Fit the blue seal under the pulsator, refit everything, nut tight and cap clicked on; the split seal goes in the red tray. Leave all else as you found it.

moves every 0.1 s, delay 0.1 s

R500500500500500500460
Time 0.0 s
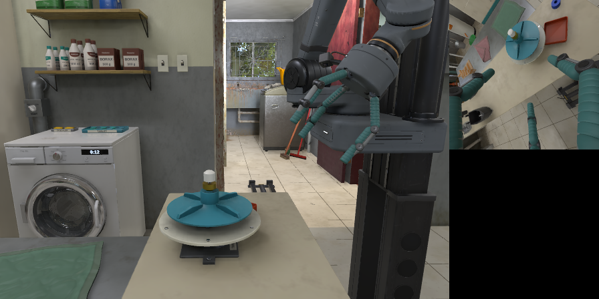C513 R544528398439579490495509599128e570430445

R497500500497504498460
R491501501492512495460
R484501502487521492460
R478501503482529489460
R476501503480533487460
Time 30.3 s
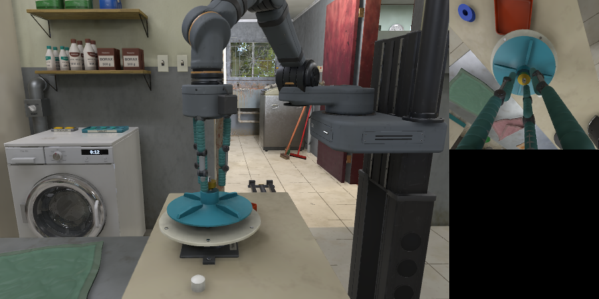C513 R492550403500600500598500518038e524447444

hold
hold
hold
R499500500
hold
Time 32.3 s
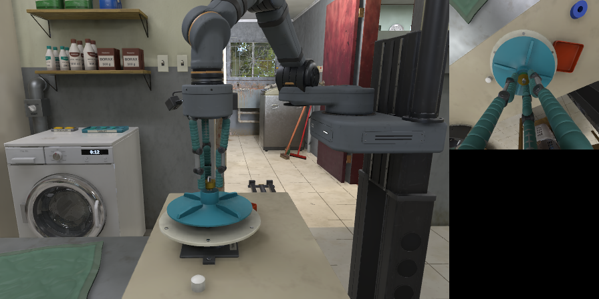C513 R492550403500600500472500596027e524448444

hold
hold
R500498499500500500512
R500500500500502500500
R499500500500515500500
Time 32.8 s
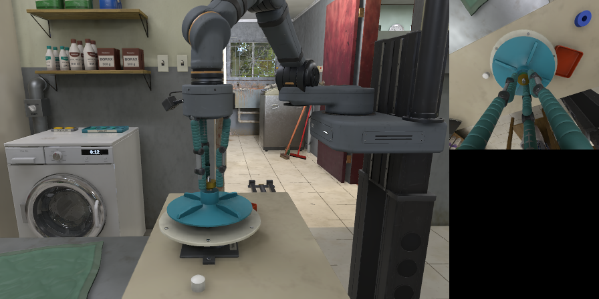C513 R492550403500600500466500594031e524447444

R500501500500530500500
R501500500500541500500
R501500500500549500500
R500500500500553500500
R500500500500554500500
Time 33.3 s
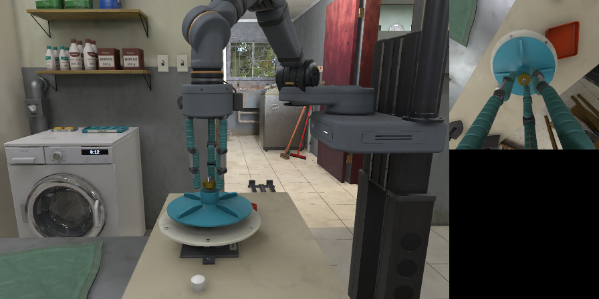C513 R492550403500600500533500594039e524447444

R500500500500554500500e499503501
R500500500501554500500
R500500501500554500500
R500500500500553501500
R500500500500553501500
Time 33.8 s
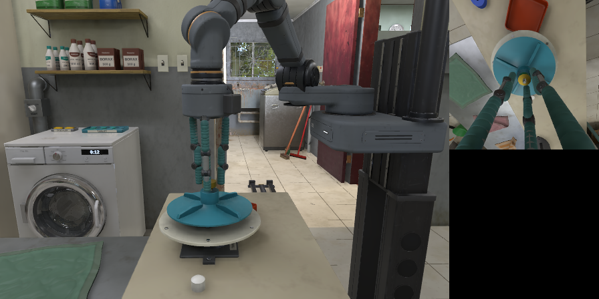C513 R492550403500600500598500521039e524447444

R500500499500553500500
R500500500500554500500
R500500500500552500500
R500500500500546500500
R500500500500537500500
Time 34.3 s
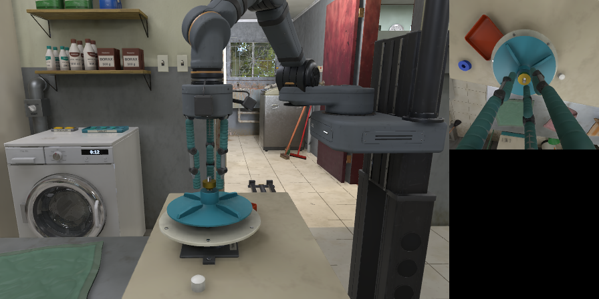C513 R492550403500600500572500431039e524447444

R500500500500522500500
hold
hold
R500500500500499500461
hold
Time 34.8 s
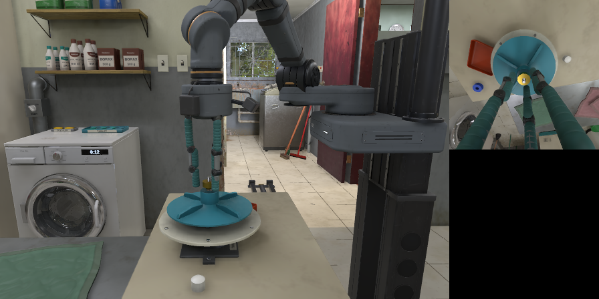C513 R492550403500600500551500414039e524447443

hold
hold
R499500500500500501500
R499500500
hold
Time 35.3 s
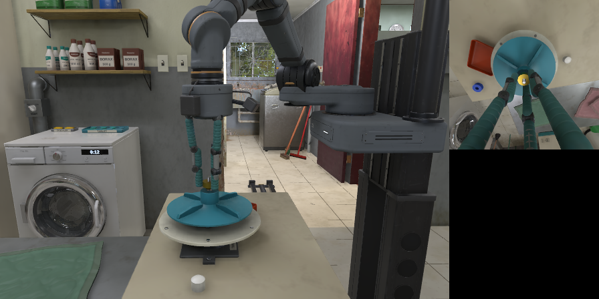C513 R492550403500600500551500414028e524447443

hold
R499500500500498500500
R499500500500485500500
R499500500500470500500
R499500500500458500500
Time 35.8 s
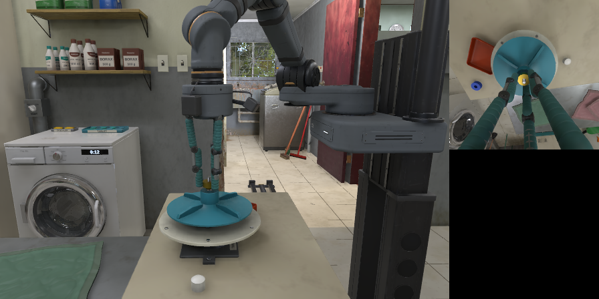C513 R492550403500600500559500419027e524447443

R499500500500450500500
R499500500500447500500
R499500500500446500500
R499500500500446499500
R499500500500446499500
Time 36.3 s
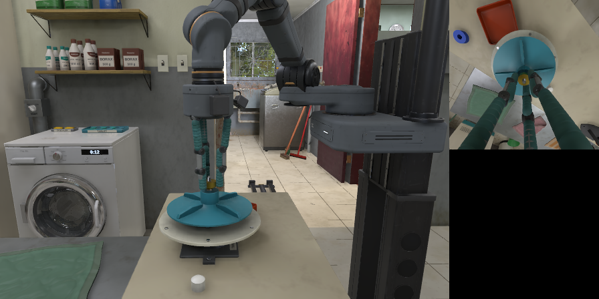C513 R492550403499600500600501497027e524447444

R500500500500447500500
R500500500500446500500
R500499500500447500500
R500499500500447499500
R500499500500446499500
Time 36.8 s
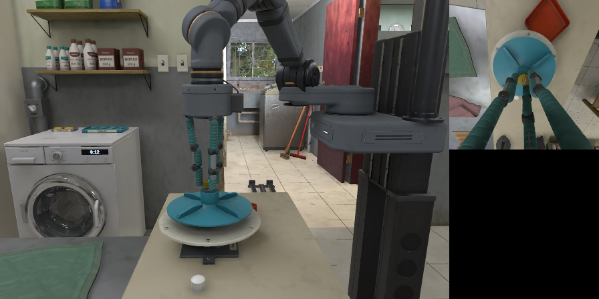C513 R492550403500600500556500583027e524447444

R500499500500448500500
R500499500500455500500
R500498500500463500500
R500499500500478500500
Re500503502
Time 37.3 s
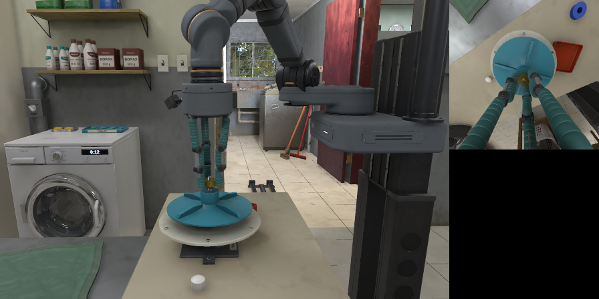C513 R492549403500600500467500595027e524447444

hold
hold
R500495500
R500491500
R500486500
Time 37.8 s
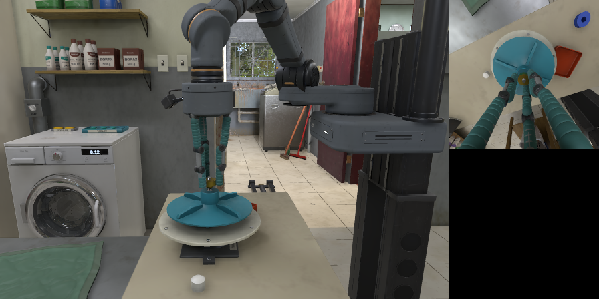C513 R492548403500600500465500594027e524448445

R501482500
R505478499
R512478497
R527483494
R540491491
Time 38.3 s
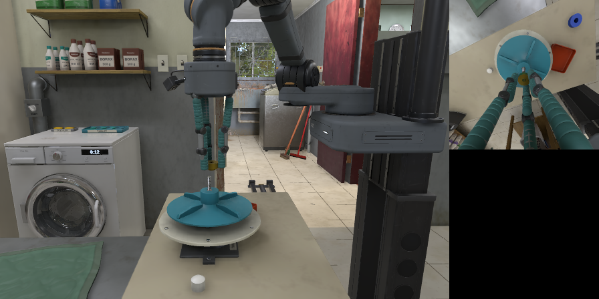C513 R496537402500600500465500594027e530442447

R547499489
R549506490
R546517491
R541527491
R533537493
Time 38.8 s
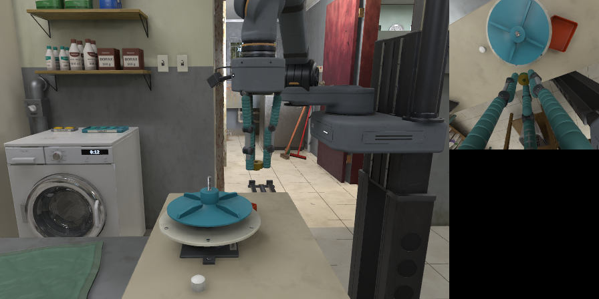C513 R518540397499600500465500594027e539439445

R523543495
R514547497
R509549499
R505548500
R501543500
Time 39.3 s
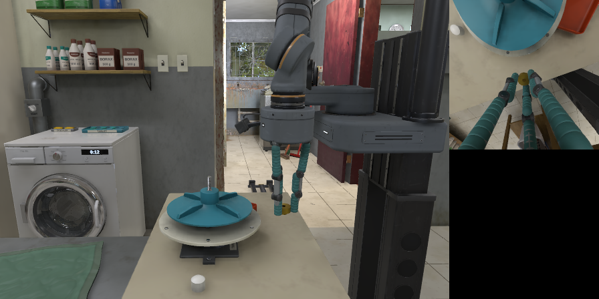C513 R531566395500600501465499594027e541451432

R499533500
R499522500e497518494
R499513500
R500509500
hold
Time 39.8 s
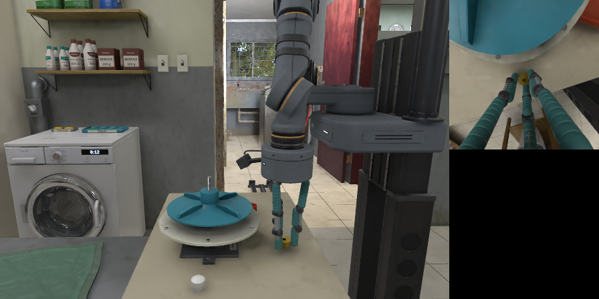C513 R531580394500600500465500594027e540459427

R500501500
hold
hold
R500501500500500500529
R500500500
hold
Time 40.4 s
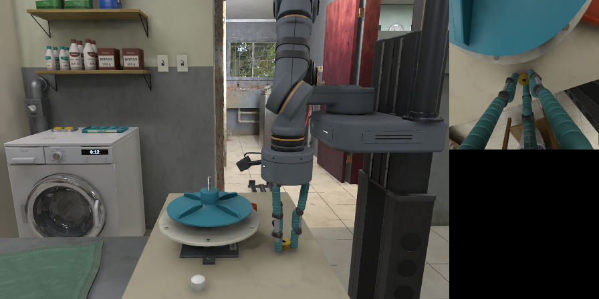C513 R531581394500600500465500594027e540459428

R500499500
R500494500
R500486500500501500500
R500473500500502500500
R499462500500503500500
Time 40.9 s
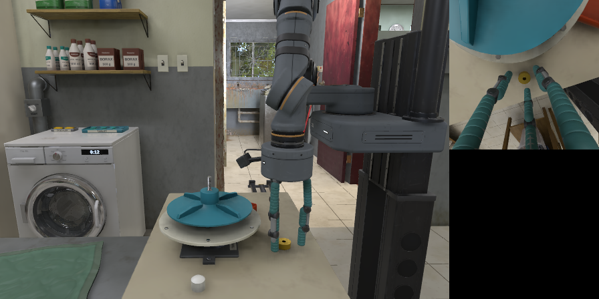C513 R531578394500600500466500594056e540457429

R497454501500504500500
R493451502501505500500
R487452503501505500500
R480454503501505500500
R470460506500505500500
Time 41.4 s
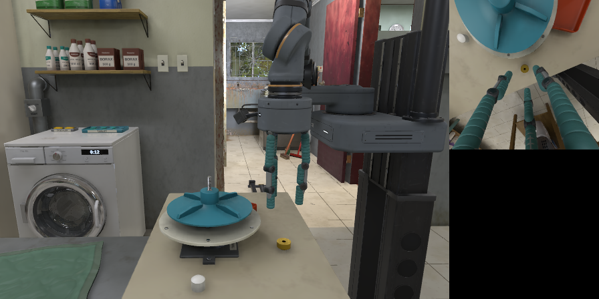C513 R528554395500600500473500596056e542443440

R461469508500505500500
R454481510501505499500
R451491510501504499500
R450500510501504500500
R455507509500505501500
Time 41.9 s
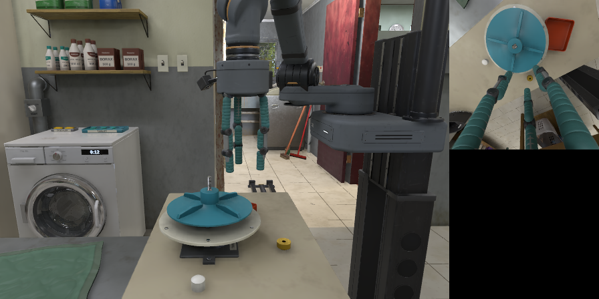C513 R507539400501600500481501598056e533440446

R469519507500504501500
R482528504500503501500
R493530501500503501500
R498526500500503501500
R500519500
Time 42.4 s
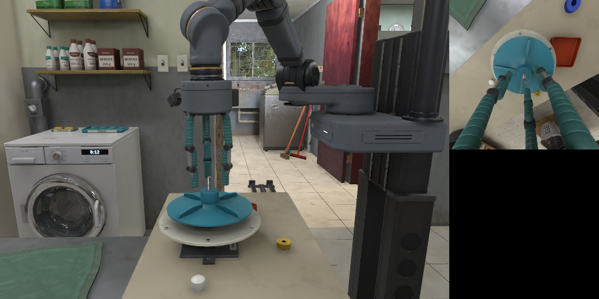C513 R492550403501600500488500599056e523448444

R501513500
R501506500
R500502500
hold
R500500500500500500460
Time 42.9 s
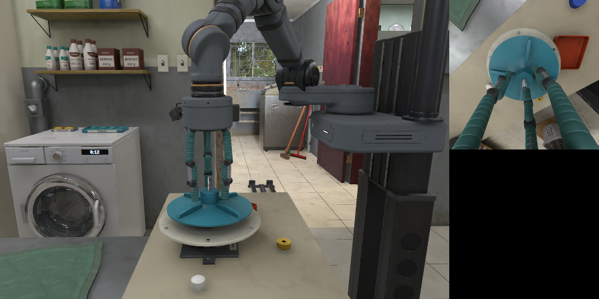C513 R492556403500600500490500599056e522450442

R500500500500500500460
R500500500500500500460
R500500500500500500460
R500500500500500500460
hold
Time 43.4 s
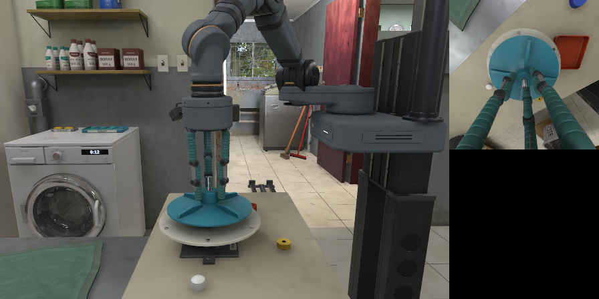C513 R492556403500600500490500599039e522450442

hold
hold
hold
hold
R500496500
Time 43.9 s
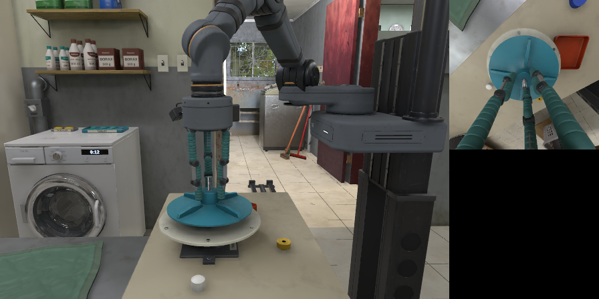C513 R492556403500600500490500599038e522450442

R500491500
R500485500
R500480500
R500473500
R500467499
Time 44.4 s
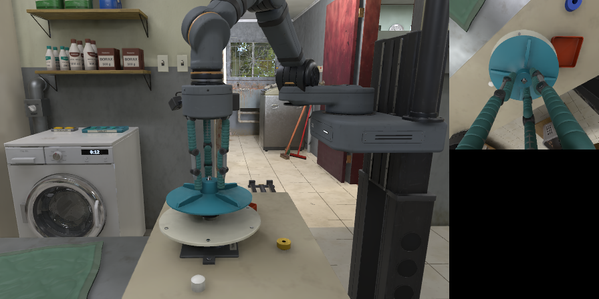C513 R492547403500600500490500599038e524446445

R500466499
R503468496
R509475487
R517483475
R524491465
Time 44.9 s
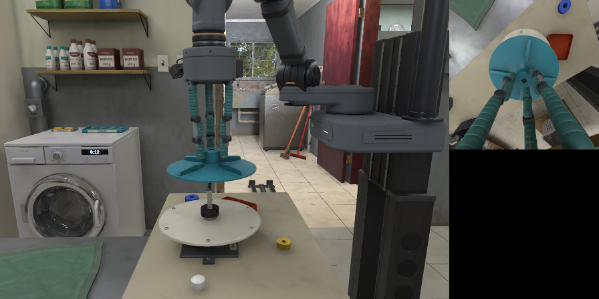C513 R495533399500600500490500599038e528442445

R528497459
R529500458
R529500458
R530503457
R529507459e512515470
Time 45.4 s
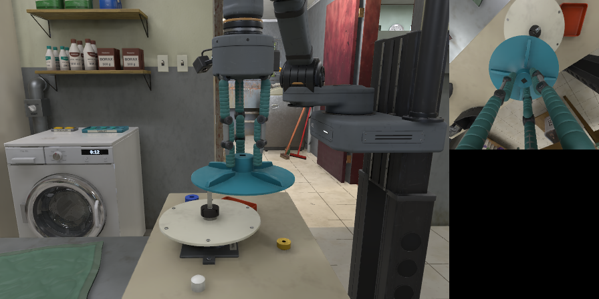C513 R511532375501600501490499599038e536446426

R527517461
R523526466
R518536473
R514544480
R508548488
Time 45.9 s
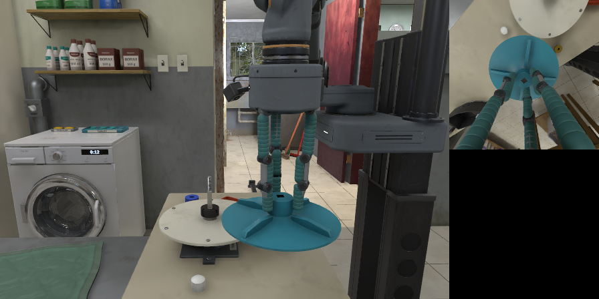C513 R522545358501600501490499599038e540455413

R504549494
R501548499
R500544500
R499533501
R499522501
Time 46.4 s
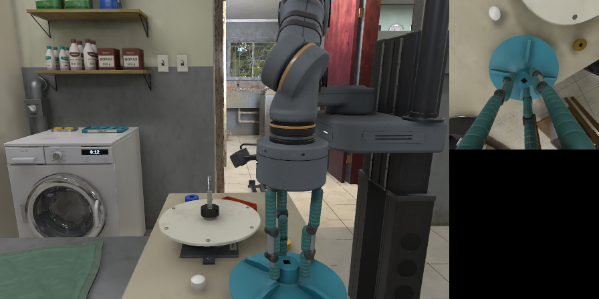C513 R524571356501600501490499599038e539468406

R499513501
R500508501
R500504501
R500502500
hold
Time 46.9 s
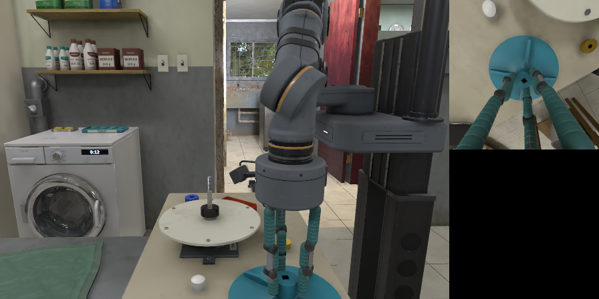C513 R524576356501600500490500599038e539472405

hold
R500501500500500500518
R500500500
hold
R500498500
R500493500
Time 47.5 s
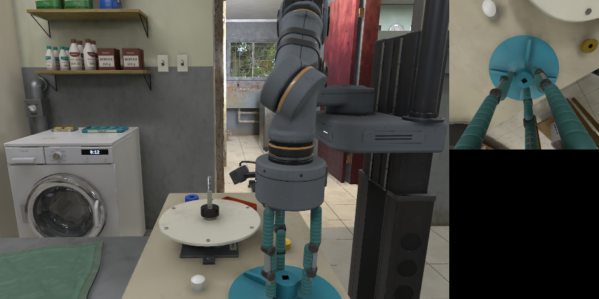C513 R524576356501600500490500599056e539472405

R499487500
R499475501
R499463502
R497455505
R493454511
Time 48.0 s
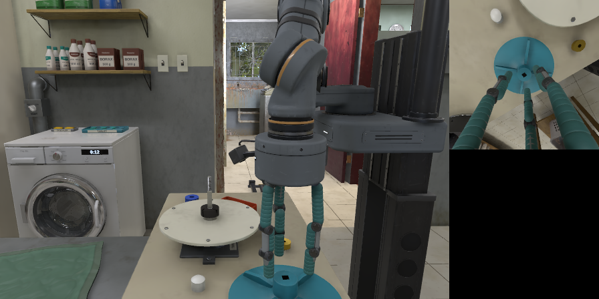C513 R524565356500600500490500599056e539466407

R486458520
R480463528
R476472534
R474480538
R472486540
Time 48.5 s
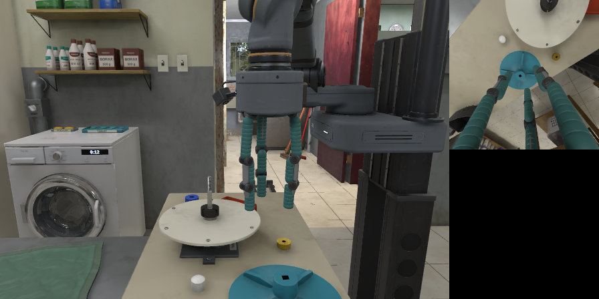C513 R514543370500600499490501599056e535450424

R471491541
R471495542e487492532
R471498542e487496532
R473502540
R475508537
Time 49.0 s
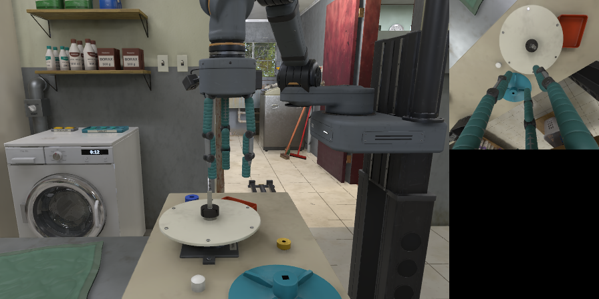C513 R500539391500600499489501599056e530446439

R482518526
R490529515
R496537506
R499539501
R500534500
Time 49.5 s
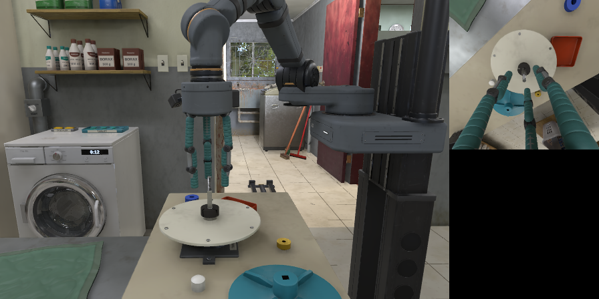C513 R492553403501600500489500599056e522451443

R500527500
R500519500
R500512500
R501506500
hold
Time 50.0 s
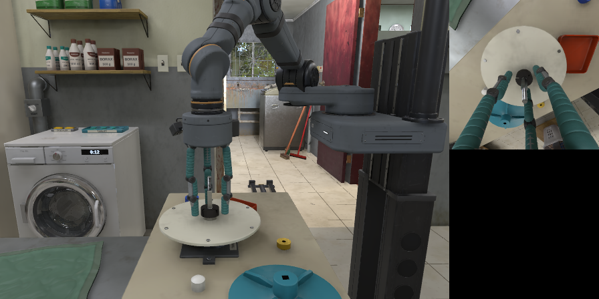C513 R492565403500600500490500599056e520456441

hold
R500499500500500500460
R499500500500500500460
R499500500500500500460
R500500500500500500460
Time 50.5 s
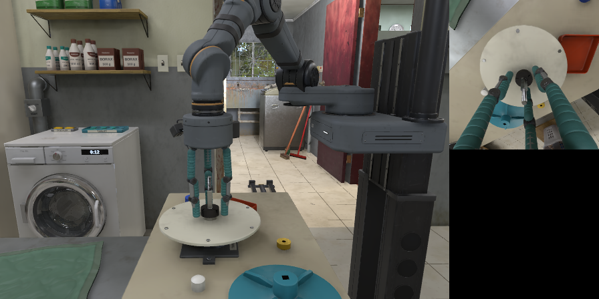C513 R492565403500600500490500599049e520456441

R500500500500500500460
hold
R500500500
hold
hold
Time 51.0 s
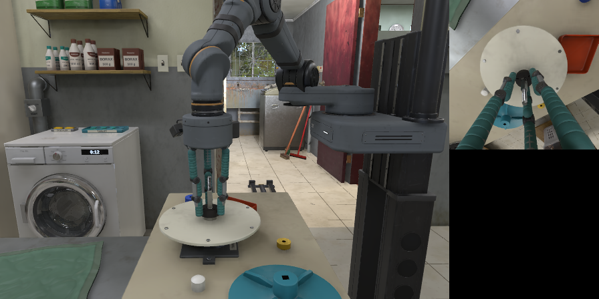C513 R492565403500600500490500599037e520456441

hold
R500496500
R500491500
R500484500
R500475500
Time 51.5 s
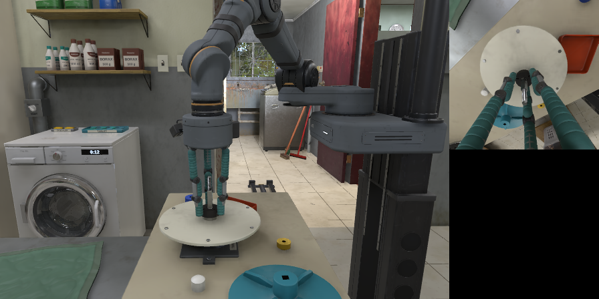C513 R492565403500600500490500599036e521455441

R500465500
R500460499
R501464500
R500465500
R500449500
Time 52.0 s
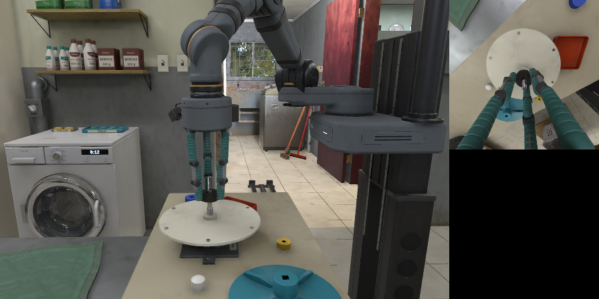C513 R492555403501600501490499599036e523450443

R500447501
R504462507500502500500
R505494513501504499500
R509502526501506499500
R516498541501508499500
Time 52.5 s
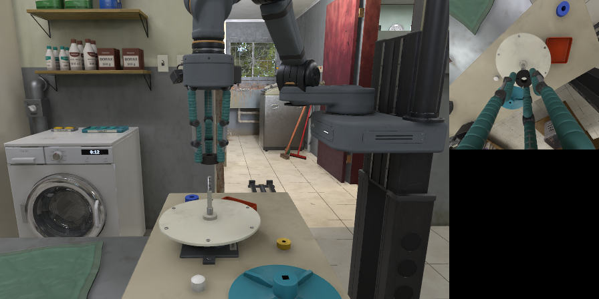C513 R492537405499600499492501600036e527442449

R520498549500509499500
R519507548500509499500
R516521543501509499500
R514532536501509499500
R511541527501509499500
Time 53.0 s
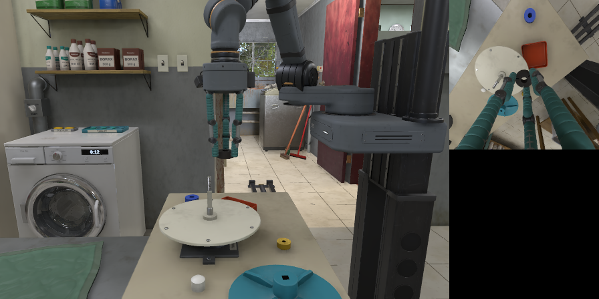C513 R502543431500600499510501599036e534435468

R507545518501509500500
R504545509500508500500
R502541503500507500500e486522487
R501530501500505500500
R500517501499503500500
